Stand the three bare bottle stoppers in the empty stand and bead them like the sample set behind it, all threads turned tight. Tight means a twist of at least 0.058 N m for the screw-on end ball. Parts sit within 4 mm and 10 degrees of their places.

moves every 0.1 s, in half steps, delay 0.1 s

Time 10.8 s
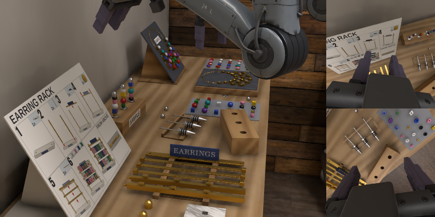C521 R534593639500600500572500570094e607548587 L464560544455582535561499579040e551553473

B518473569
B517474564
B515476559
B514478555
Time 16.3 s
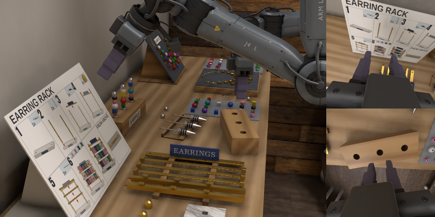C521 R558626610500600500496500600024e648562610 L467579515444582512520499598040e577571489

R474512524499508494500
R456518535498514489500
R443524550498516486500
R436528554499518484500
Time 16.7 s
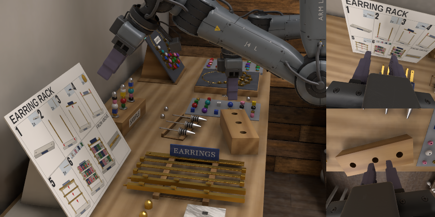C521 R551629616506600498504501600024e639566604 L468579515444582512520499598040e577571489

R436528558499520484500
R436528558497520483500
R434528556497520483500
R432526556499520484500
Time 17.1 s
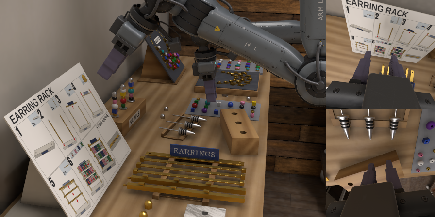C521 R536636629519598494519502598024e616572606 L467578515444582512520500598040e577571489

R436526558499520484500
R441536553498518486500
R448546544498514488500
R469546527499510492500
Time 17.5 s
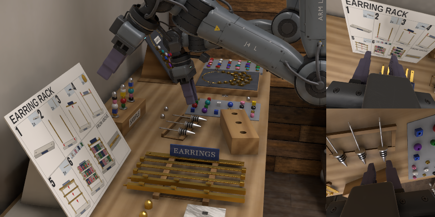C521 R522643641529595489533501594024e592571615 L467578515444582512520500598040e577571489

R488540512
R500528502
R500510500500500500500
hold
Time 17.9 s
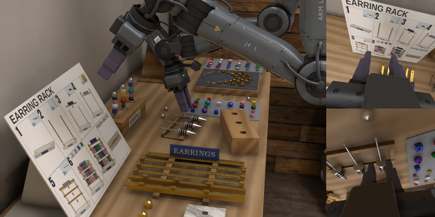C521 R519650643532594488536500593024e582568620 L468579515444582512520499598040e577571489

hold
R500520500
R500536500
R498538502
